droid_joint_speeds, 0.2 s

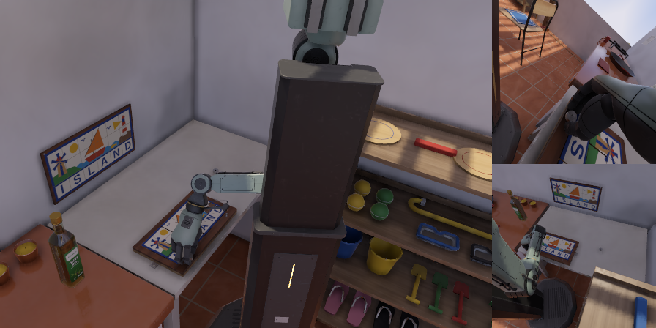R joints -84 -10 92 37 -72 -81, -10 327 45, 0 1 -100, -91 41 0, 28, tips 19 33 149, 31 79 150, 9 80 149, -14 49 79. Torso joints 835. Base. Camera -954 224 1145, 81 -6 -59, -1 -100 8

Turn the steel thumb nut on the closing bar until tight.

[-0.04, 0.54, -0.53, 0.00, -1.05, -1.35, 0.76, 0.000, 0.000, 0.000, 0.000, 0.000, 0.000, 0.000, 0.000, 0.000, 0.000, 0.000, 0.000, 0.000, 0.000, 0.000, 0.00]
